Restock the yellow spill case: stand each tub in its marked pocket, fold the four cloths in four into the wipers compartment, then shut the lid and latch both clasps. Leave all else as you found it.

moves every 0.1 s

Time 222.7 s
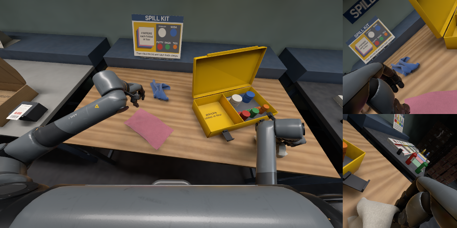C555 R638639302510600501599490506002t513532624i524549624m506552625r486543556e575619221 L460611344500600500477500403036t516479624i526428625m506427625r487459567e387583263 E500555

R479519499500500498500e498497483
R480519499500500498500e498497484
R480519498500500498500e499496485
R480519498500500497500e501496486
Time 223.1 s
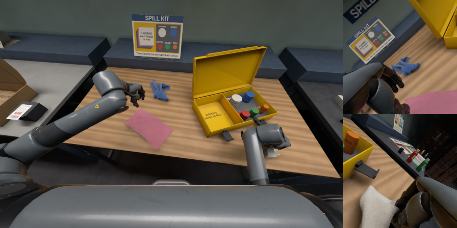C555 R629648301513599501599487506002t513532624i524549624m506552625r486543556e574618214 L460611344500600500477500403036t516479624i526428625m506427625r487459567e387583263 E500555

R480519498500500497500e499497489
R480519499500500498500
R479516499501500499500
R480514499e498498494
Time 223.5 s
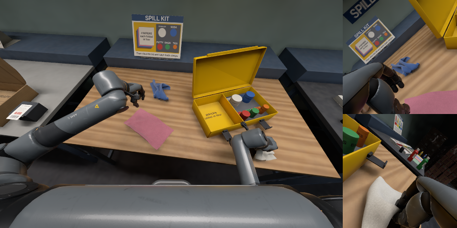C555 R620655301516599502598483506002t513532624i524549624m506552625r486543556e571618210 L460611344500600500477500403036t516479624i526428625m506427625r487459567e387583263 E500555

R483510499500500499500e505497495
R489506499e506498497
R494503499e503499498
hold
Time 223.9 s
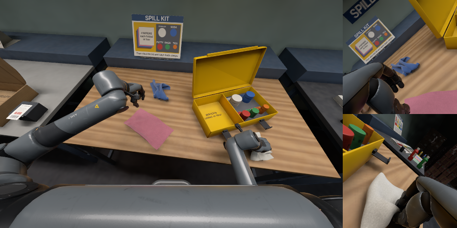C555 R616657301518598501598482506002t513532624i524549624m506552625r486543556e573617208 L460611344500600500477500403036t516479624i526428625m506427625r487459567e387583263 E500555

hold
hold
Rt505519494i499494497m500495496r500500501
R500499500t504504498i501510502m500509500r500499505
R500498500t504486499i502525502m500522500r500497507
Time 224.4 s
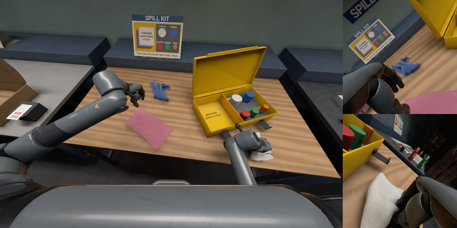C555 R616657301517598501598483506006t515533624i524553626m506557625r487542559e573617208 L460611344500600500477500403036t516479624i526428625m506427625r487459567e387583263 E500555

R500498500t503479500i503532500m500525500r500499506
R500498500t501480500i502525497m500521499r500500506
R500498500i501513498m500511500r500500504
R500497500m500504500
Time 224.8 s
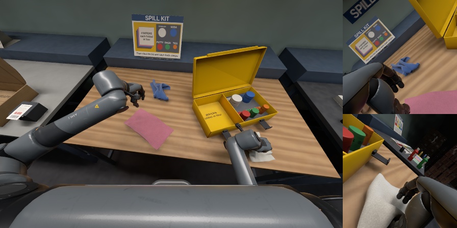C555 R616656301517598501598483506053t517512624i527581624m506581624r487541566e573617208 L460611344500600500477500403036t516479624i526428625m506427625r487459567e387583263 E500555

R500495500500499501500t500499500
R499489500500498502500
R499482499499497503500
R499474499499496504500
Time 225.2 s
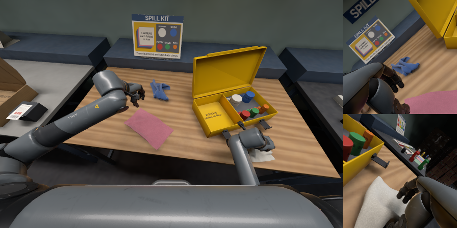C555 R615652300515599501598485509055t517511624i527582625m506582625r487540567e574616208 L460611344500600500477500403036t516479624i526428625m506427625r487459567e387583263 E500555

R499468500499495505500e507499502
R498462501499495506500e509499505
R497457501499493506500e510500509
R492458502499490506500e509501510
